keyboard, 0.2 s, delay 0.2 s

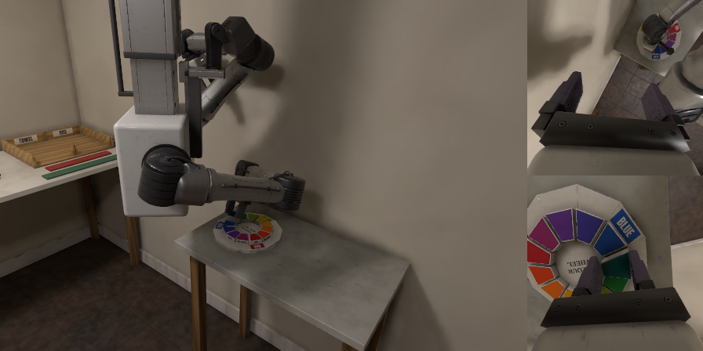R -78 690 1186, -25 92 -29, -76 0 65, 44. L -204 237 1391, 50 87 1, -29 18 -94, 94. Base. Camera 1534, 2 41 91, 100 -5 0

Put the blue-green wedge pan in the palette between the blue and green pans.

R> f6 x10
